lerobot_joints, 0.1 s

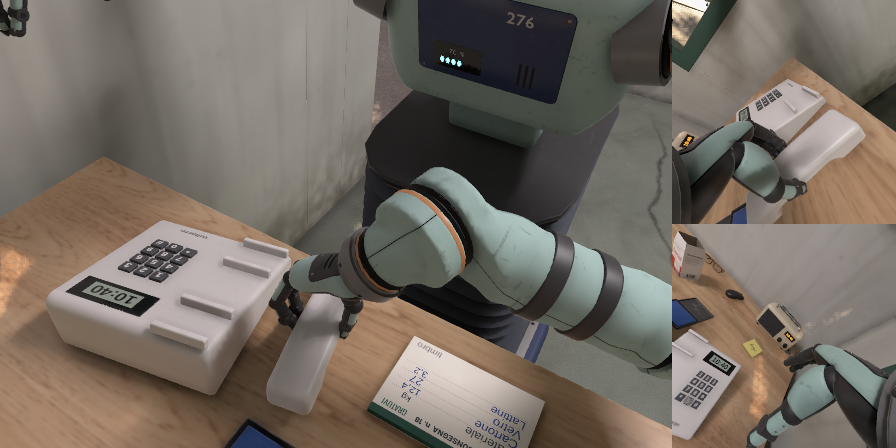R joints 157 102 -111 121 -113 89 -158, 497 -300 315, 0 0 -100, 100 0 0, 81, tips 13 -10 103, 18 89 104, 3 90 105. L joints 71 37 -47 107 94 -83 19, 497 -15 54, 0 0 -100, -22 98 0, 34, tips 12 -14 104, 18 -61 105, 3 -62 105. Torso joints 115. Camera 797 179 513, -64 -38 -67, -53 85 3
{"right_j1.pos": 156.7, "right_j2.pos": 102.3, "right_j3.pos": -110.8, "right_j4.pos": 120.9, "right_j5.pos": -112.7, "right_j6.pos": 89.4, "right_j7.pos": -157.8, "right_grip.pos": 100, "right_thumb_x.pos": 12.6, "right_thumb_y.pos": -10.3, "right_thumb_z.pos": 103.3, "right_index_x.pos": 17.8, "right_index_y.pos": 89.0, "right_index_z.pos": 104.3, "right_middle_x.pos": 3.4, "right_middle_y.pos": 89.6, "right_middle_z.pos": 105.3, "left_j1.pos": 71.3, "left_j2.pos": 37.5, "left_j3.pos": -47.0, "left_j4.pos": 107.1, "left_j5.pos": 93.5, "left_j6.pos": -83.5, "left_j7.pos": 19.1, "left_grip.pos": 42, "left_thumb_x.pos": 12.4, "left_thumb_y.pos": -14.3, "left_thumb_z.pos": 104.5, "left_index_x.pos": 17.5, "left_index_y.pos": -60.8, "left_index_z.pos": 105.2, "left_middle_x.pos": 3.3, "left_middle_y.pos": -61.5, "left_middle_z.pos": 105.4, "t1.pos": 115.0}

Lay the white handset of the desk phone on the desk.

{"right_j1.pos": 156.7, "right_j2.pos": 102.3, "right_j3.pos": -110.8, "right_j4.pos": 120.9, "right_j5.pos": -112.7, "right_j6.pos": 89.5, "right_j7.pos": -157.8, "right_grip.pos": 100, "right_thumb_x.pos": 12.6, "right_thumb_y.pos": -10.3, "right_thumb_z.pos": 103.3, "right_index_x.pos": 17.8, "right_index_y.pos": 89.0, "right_index_z.pos": 104.3, "right_middle_x.pos": 3.4, "right_middle_y.pos": 89.6, "right_middle_z.pos": 105.3, "left_j1.pos": 69.5, "left_j2.pos": 36.9, "left_j3.pos": -47.1, "left_j4.pos": 106.5, "left_j5.pos": 92.0, "left_j6.pos": -82.9, "left_j7.pos": 17.5, "left_grip.pos": 24, "left_thumb_x.pos": 15.4, "left_thumb_y.pos": -46.3, "left_thumb_z.pos": 94.0, "left_index_x.pos": 17.1, "left_index_y.pos": -39.8, "left_index_z.pos": 98.7, "left_middle_x.pos": 3.5, "left_middle_y.pos": -50.0, "left_middle_z.pos": 101.4, "t1.pos": 115.0}
